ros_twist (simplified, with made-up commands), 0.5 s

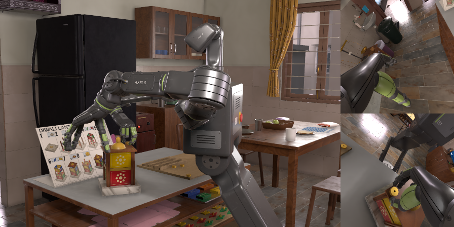R 482 -248 211, 0 0 -100, -93 36 0, 31, tips 15 24 124, 24 69 125, 6 70 125, -10 40 66, -22 39 59. L 314 401 325, 0 0 -100, -100 0 0, 96, tips 15 12 123, 21 -106 124, 4 -106 125, -13 -107 122, -28 -104 102. Base. Camera -274 1419 574, 31 -94 -12, -95 -31 1

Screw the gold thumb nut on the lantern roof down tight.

right_twist: {linear: {x: -0.001, y: -0.002, z: 0.000}, angular: {x: 0.01, y: 0.00, z: -0.08}}
right_gripper: {position: 0.025}
right_thumb: {thumb_x: 0.000, thumb_y: 0.007, thumb_z: 0.000}
right_index: {index_x: 0.000, index_y: -0.009, index_z: 0.000}
right_middle: {middle_x: 0.000, middle_y: -0.007, middle_z: 0.000}
right_ring: {ring_x: 0.000, ring_y: 0.000, ring_z: 0.000}
right_little: {little_x: 0.000, little_y: 0.000, little_z: 0.000}
left_twist: {linear: {x: -0.001, y: -0.002, z: 0.001}, angular: {x: 0.00, y: 0.00, z: 0.00}}
left_gripper: {position: 0.096}
left_thumb: {thumb_x: 0.000, thumb_y: 0.000, thumb_z: 0.000}
left_index: {index_x: 0.000, index_y: 0.000, index_z: 0.000}
left_middle: {middle_x: 0.000, middle_y: 0.000, middle_z: 0.000}
left_ring: {ring_x: 0.000, ring_y: 0.000, ring_z: 0.000}
left_little: {little_x: 0.000, little_y: 0.000, little_z: 0.000}
cmd_vel: {linear: {x: 0.000, y: 0.000}, angular: {z: 0.000}}
